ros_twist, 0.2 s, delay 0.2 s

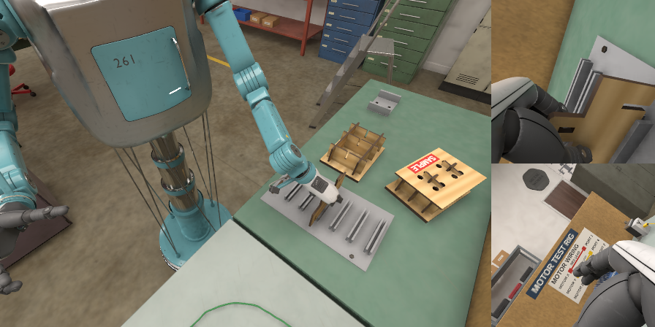R 382 -329 1227, 76 63 16, 65 -76 -4, 96, tips 15 -12 123, 21 106 124, 4 106 125. L 544 280 957, -4 49 -87, -98 -18 -5, 2, tips 15 -38 124, 21 -54 125, 4 -55 125. Base. Camera 720 -162 1587, -53 40 -74, 62 78 -2

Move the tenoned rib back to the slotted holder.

right_twist: {linear: {x: 0.000, y: 0.000, z: 0.000}, angular: {x: 0.00, y: 0.00, z: 0.00}}
right_gripper: {position: 0.096}
right_thumb: {thumb_x: 0.000, thumb_y: 0.000, thumb_z: 0.000}
right_index: {index_x: 0.000, index_y: 0.000, index_z: 0.000}
right_middle: {middle_x: 0.000, middle_y: 0.000, middle_z: 0.000}
left_twist: {linear: {x: 0.001, y: 0.000, z: -0.017}, angular: {x: 0.02, y: 0.03, z: 0.00}}
left_gripper: {position: 0.000}
left_thumb: {thumb_x: 0.000, thumb_y: 0.000, thumb_z: 0.000}
left_index: {index_x: 0.000, index_y: 0.000, index_z: 0.000}
left_middle: {middle_x: 0.000, middle_y: 0.000, middle_z: 0.000}
cmd_vel: {linear: {x: 0.000, y: 0.000}, angular: {z: 0.00}}
